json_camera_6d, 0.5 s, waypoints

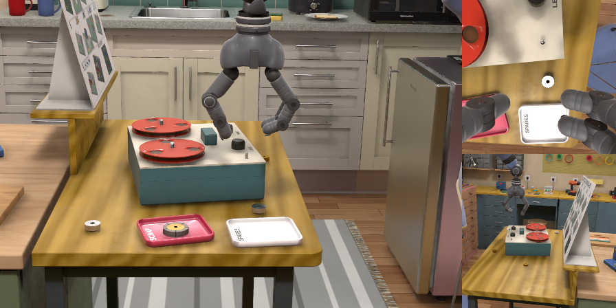R 34 -41 1378, -2 96 29, 100 1 5, 53, tips 0 -44 171, 15 31 160, -15 31 160. Base. Camera 512, 2 -96 -29
{"arm": {"position": [0.034, -0.041, 1.378], "rotation": [-0.047, -0.295, 0.954, 0.999, 0.009, 0.052], "gripper": 0.053, "thumb": [0.000, -0.044, 0.171], "index": [0.015, 0.031, 0.160], "middle": [-0.015, 0.031, 0.160]}, "base": [0.000, 0.000, 0.000]}

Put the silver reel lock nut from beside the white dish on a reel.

{"arm": {"position": [0.051, 0.041, 1.392], "rotation": [-0.211, -0.288, 0.934, 0.977, -0.049, 0.206], "gripper": 0.044, "thumb": [0.000, -0.039, 0.164], "index": [0.015, 0.029, 0.160], "middle": [-0.015, 0.029, 0.160]}, "base": [0.000, 0.000, 0.000]}
